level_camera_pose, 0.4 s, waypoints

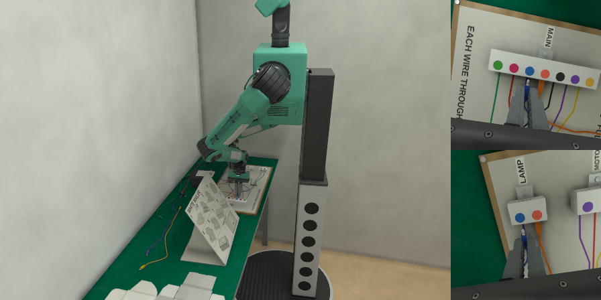R 8 956 1883, -1 100 1, 96 1 -27, 6. L 43 953 1549, -7 97 -23, -96 0 27, 6. Base. Camera 990, -1 41 91, 100 3 0
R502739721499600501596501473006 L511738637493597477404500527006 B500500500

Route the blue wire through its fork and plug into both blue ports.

R502742721500600501596501473000 L511742638494597478404500527000
